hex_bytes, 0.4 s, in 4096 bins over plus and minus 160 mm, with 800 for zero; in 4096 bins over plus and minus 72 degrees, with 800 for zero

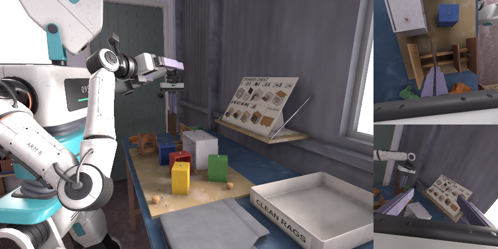R -80 -13 780, 51 7 86, 84 -28 -47, 128. L -87 202 1231, -2 100 -1, -94 -2 -35, 3. Base. Camera 448, 0 22 98, 100 0 0

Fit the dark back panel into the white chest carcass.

80080080080080080000086F7CE6D7800800800FFF800800800
